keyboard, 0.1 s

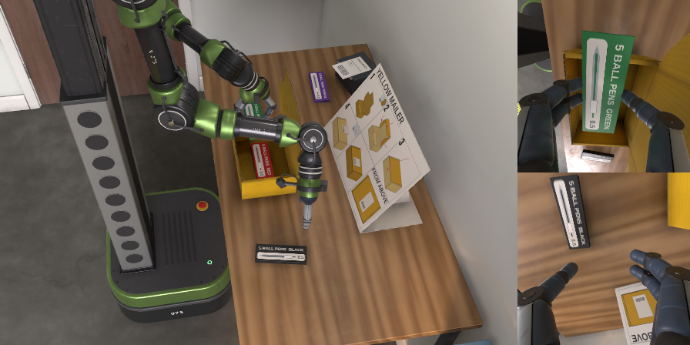R 134 1311 899, 0 100 0, 6 0 100, 71, tips 0 -45 146, 12 43 147, -12 43 147. L -7 1304 1242, 1 100 0, 99 -1 16, 49, tips 0 31 145, 12 -35 147, -12 -35 147. Base. Camera 1445, 0 79 62, 100 0 0

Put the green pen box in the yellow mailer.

L> d6 f4 s14 x14
